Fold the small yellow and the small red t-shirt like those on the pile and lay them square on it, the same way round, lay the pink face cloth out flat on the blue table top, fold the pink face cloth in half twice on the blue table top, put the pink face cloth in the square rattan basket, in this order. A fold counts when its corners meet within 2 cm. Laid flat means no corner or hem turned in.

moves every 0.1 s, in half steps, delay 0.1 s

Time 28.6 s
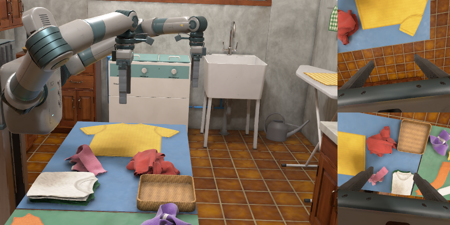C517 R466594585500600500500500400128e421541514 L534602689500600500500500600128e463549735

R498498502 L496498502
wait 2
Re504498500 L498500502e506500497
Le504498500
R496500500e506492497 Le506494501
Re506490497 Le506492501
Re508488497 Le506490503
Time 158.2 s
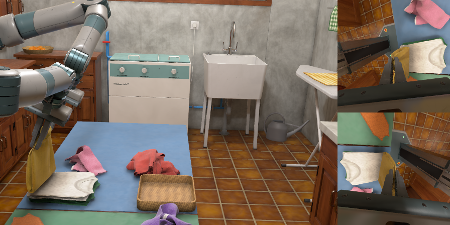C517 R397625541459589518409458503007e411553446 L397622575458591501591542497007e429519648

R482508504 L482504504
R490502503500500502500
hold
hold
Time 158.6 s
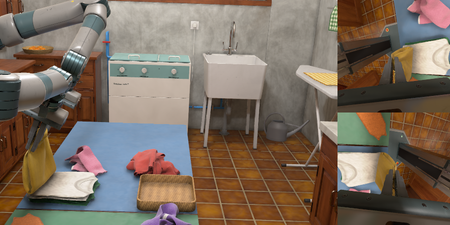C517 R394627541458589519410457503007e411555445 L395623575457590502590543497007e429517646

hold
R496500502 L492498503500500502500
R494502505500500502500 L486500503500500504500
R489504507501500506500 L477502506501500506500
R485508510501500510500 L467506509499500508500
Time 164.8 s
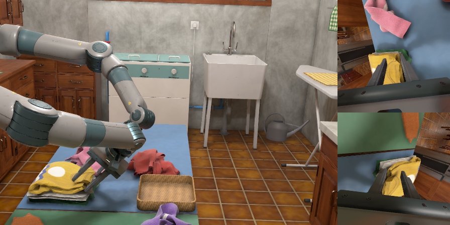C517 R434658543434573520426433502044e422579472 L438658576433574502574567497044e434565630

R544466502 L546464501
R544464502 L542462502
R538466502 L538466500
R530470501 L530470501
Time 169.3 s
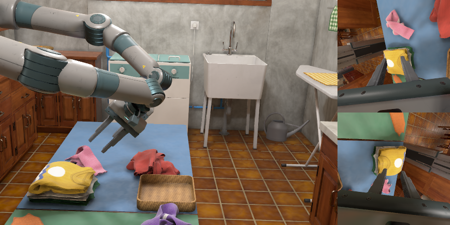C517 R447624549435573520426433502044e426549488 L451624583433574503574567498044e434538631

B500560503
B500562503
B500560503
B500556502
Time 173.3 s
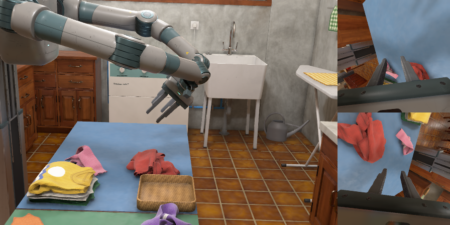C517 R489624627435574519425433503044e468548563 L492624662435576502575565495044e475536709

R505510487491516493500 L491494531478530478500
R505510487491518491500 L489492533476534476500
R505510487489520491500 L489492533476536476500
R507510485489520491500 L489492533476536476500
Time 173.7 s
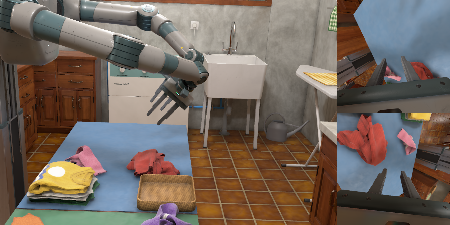C517 R490626625439577521424437512044e467548559 L491624666443582503580556476047e475530720

R507512485489520491503 L491492533476536476500
R507512485491520491500 L491492533476536476500
R507510485491520491500 L491492533476536476503
R507510485489520491500 L489492531476536476500
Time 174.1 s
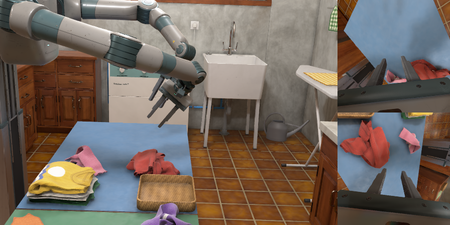C517 R491628623446581522423441524047e466546555 L490623671455589502579541454047e474524731

R507510485489520491500 L491490531476536476500
R505510485489520491500 L489490529476536476500
R507512485489520491500 L491490529476536476500
R505512485491520493500 L489490529476536476500
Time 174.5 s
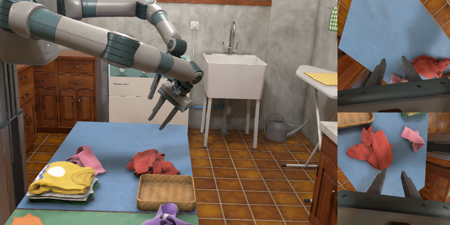C517 R492630621452585523423447536047e464545550 L489622676467594497572523435050e471520744

R506512483491520493503 L489490529476534476503
R506510483489518491500 L489490529476534476500
R507510485489518491500 L489490527476536476500
R507510485489520491500 L489488527476536476500
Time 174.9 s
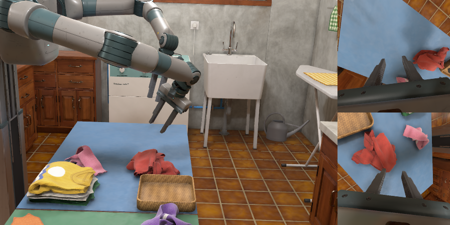C517 R494632618458588524425452546050e463544547 L487620681478597490560505420053e466518756

R506512483489520491500 L489488527476536476500
R506512483491520491500 L489488527476536476500
R506510483491518491500 L489488527476536476500
R506510483491520491500 L489488527476536476500e453512569
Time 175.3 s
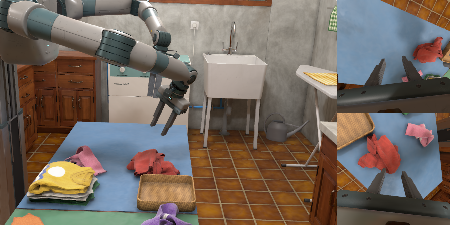C517 R495634616465591522429459557050e462543544 L486619685488597480542487410053e460518768

R506510483489520491500e499488494 L489488527476536476503
R506510483489520491500e497488492 L489488527476536476500
R506510481489520491500 L486488525476536476500
R506512483489520491500 L486490525477536476500
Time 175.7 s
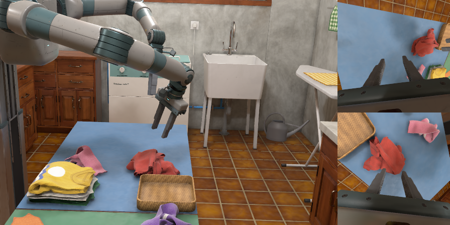C517 R496636613471594520434465566050e461541541 L485617689495595469521470407056e451519780

R506512481489520491503 L486492523479536474500
R506510481491518491500 L488492519481536474500
R508510481491518491500 L488494519483536472500
R508510481491520491500 L486498518485536471500
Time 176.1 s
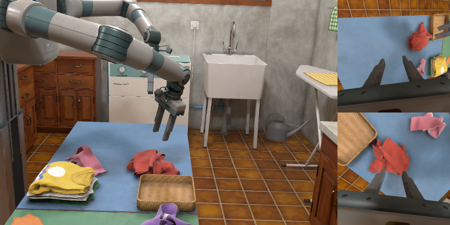C517 R498638610478596518440472575053e460540540 L483616693501591458498458409056e443523790

R506510481489520491500 L487498515487536469500
R506510481489520491500 L487498515487536469500
R506510481489518491500 L485498516487536469500
R506510481489520491500 L487498515487536469500
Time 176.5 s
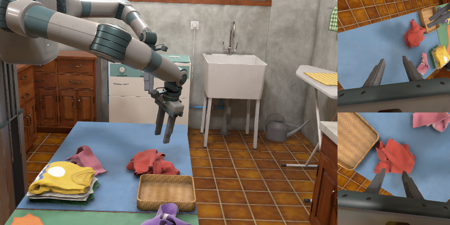C517 R499640607484598514447479582053e459539538 L481616696506587450473454416056e435526797

R506510481489520491500 L485500516489536469500
R506510481489520491500 L485498514489536469500
R506510481491520491500 L485498514487536469500
R506510479491518491500 L485498514487536469500
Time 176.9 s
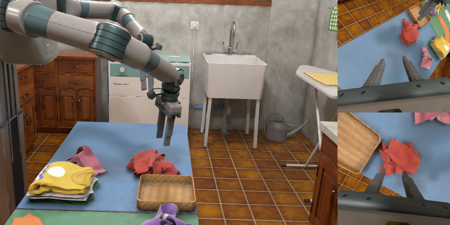C517 R500642605490599510456487589053e459538538 L480616699510582443449455426056e427530802

R506510479489518491503 L485498514487536467500
R504510481489520491500 L485498514487536467500
R504512483489520491500 L485498514487536469500
R505514485491520493500e507500511 L483498514489538469500
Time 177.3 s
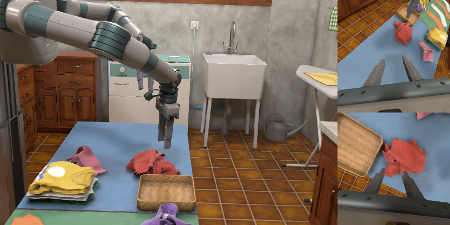C517 R502644602496600505464494593056e459538537 L478616701511576436429461442056e420533806

R505518485491520493500 L483498516489538469500
R503520488493520495500 L483498514487538469500
R501522490496522496500 L483498514487536469500
R499526494498524500500 L483498514487536467500
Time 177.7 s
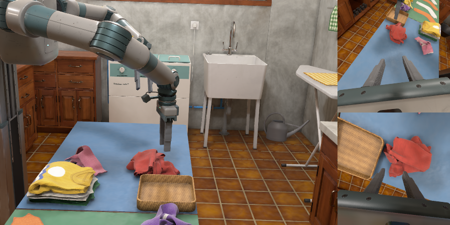C517 R503647600500600501475499597056e460538538 L475616703509569429413471460056e414537809

R498528496500524500500 L483496514487536467500
R498530498500524500500 L481496514487538467500
R498530496500522500500 L482498516489536469500e490516501
R498526498500520500500 L483498512489532473500
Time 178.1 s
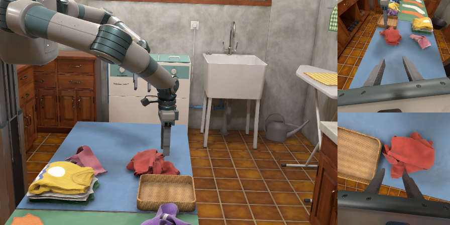C517 R503651599500600500488500599056e460541539 L473616706506563422403485480056e409541810

R498522498500518500500 L487498511492528477500
R498516498 L489498507492520483500
R498512498500508498500 L492498505495514488500
hold
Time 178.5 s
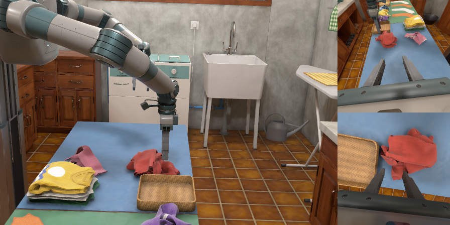C517 R503655599499600500498500600056e460543540 L471616708501558419400497496056e408542811

hold
L496498498
hold
hold
hold
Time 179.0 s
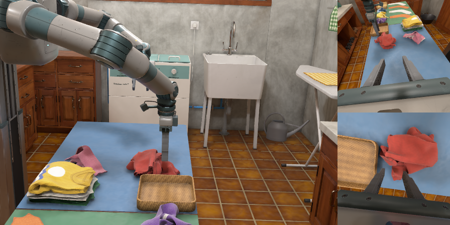C517 R503656599500600499499501600056e460544540 L471616709500557418400500500056e408543811

hold
R500498496 L497498494
hold
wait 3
R498502498
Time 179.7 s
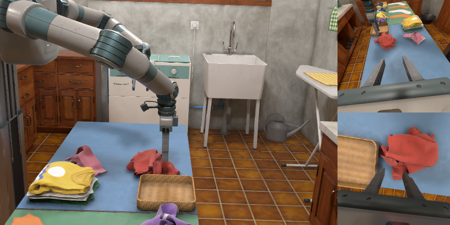C517 R503656599500600499499501600056e460544540 L471616708500557418400500500056e408543811

R498508498502502500497
R498520498
R498532498
R498544498500500500500
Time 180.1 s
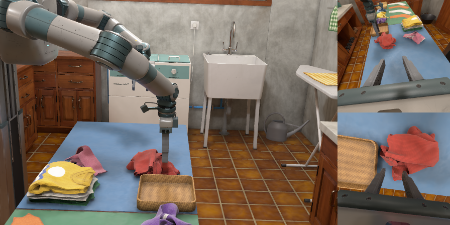C517 R503658598500600500500500600053e459545540 L470616708500557418400500500056e408543811

R498552500500498500495
R500556500
R498556500
R498550498
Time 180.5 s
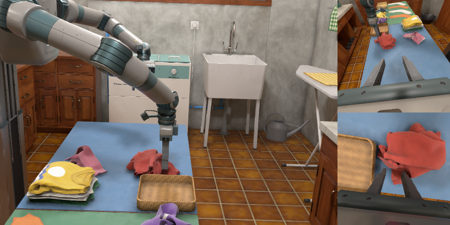C517 R503666599500600500499500600048e459550543 L471616708500557418400500500056e408543811

R498542500e504528524
R498532500
R498522500
R498512498500502500497
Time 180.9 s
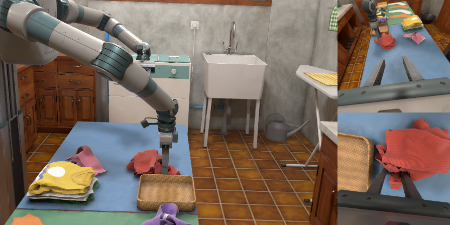C517 R503672599500600500499500600048e460554545 L470616708500557418400500500056e408543811

R498506498
hold
R498504496500500500490
R498504498
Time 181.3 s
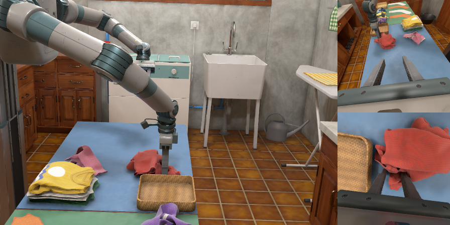C517 R503673599500600501500499600035e460555546 L470616708500557418400500500056e408543810

hold
hold
R498504496498500498490
R498504498
R498504498498500500497
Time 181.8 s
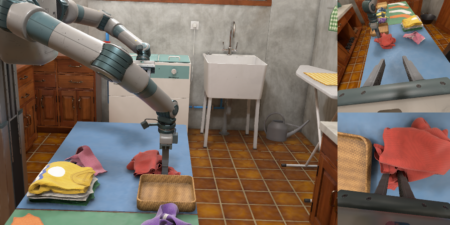C517 R503673599500600501500499600026e459555546 L470616708500557418400500500056e408543810

R498504496498500500490
hold
R495504494498500500509
R496504496498500500497
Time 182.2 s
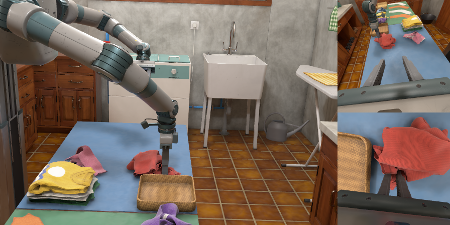C517 R503674600500600501500499600016e460555546 L470616708500557418400500500056e408543810

hold
hold
hold
R498504496500500500493
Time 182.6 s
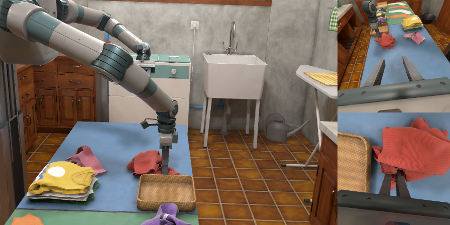C517 R503674600500600500500500600014e460555546 L470616708500557418400500500056e408543810

R498504496500500500493
hold
hold
hold
hold
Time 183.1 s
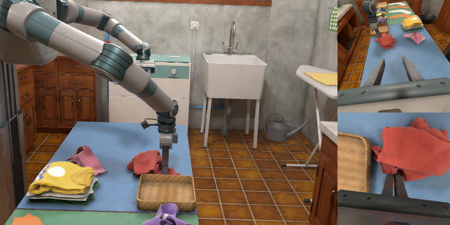C517 R503674600500600501500499600005e460555546 L470616708500557418400500500056e408543810

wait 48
R496494500
R494482505498496500500
R491460513498492500500
R488436521500488500500
R485412530500486500500
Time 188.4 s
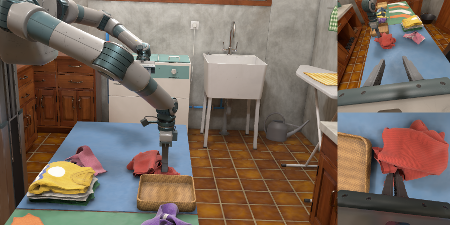C517 R503671601500600500497500600005e460554546 L471616708500557418400500500056e408543810

R484396536500484500500
R482388540500482500500e514430497
R482386540500480500500e514430501
R482386540500480500500e515428505
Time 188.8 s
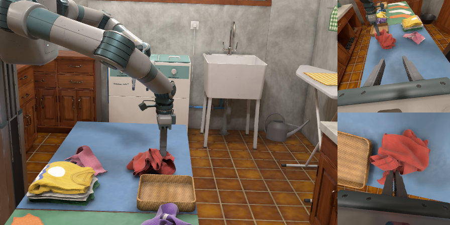C517 R501655607501600500488500599005e461545544 L470616708500557418400500500056e408543811

R482388540500480502500
R482390538500478500500
R482392538502476500500
R482394540508472495500
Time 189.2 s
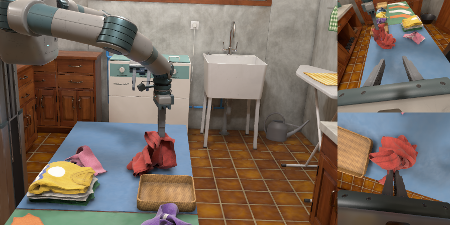C517 R498637613501600500477500597005e463534544 L471616708500557418400500500056e408543811

R484398540511468493500
R484402538513464491500
R486404538515462488500e490452483
R486406538515462488500e488452479
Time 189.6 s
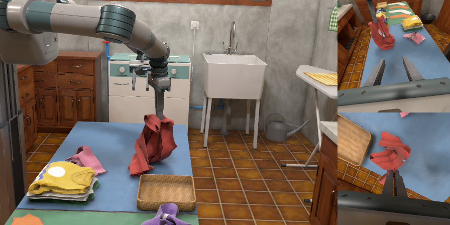C517 R496622620505600506461496592005e463525542 L470616708500557418400500500056e408543811

R484408540517460488500e488458483
R484408540517460488500e486460481
R484410538517462488500
R484408538517462488500
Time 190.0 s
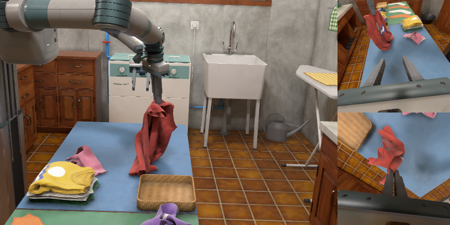C517 R494607626509598516442492581005e461518539 L470616708500557418400500500056e408543810

R484408538517462490500
R484408538517462490500
R484410538515462488500
R484410538515460488500
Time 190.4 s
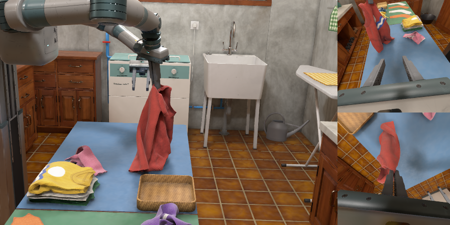C517 R492593632510596526426490566005e458513536 L470616708500557418400500500056e408543811

R482408538517460488500e489474489
R482408538517460488500
R482408538517462488500
R482408538517462488500
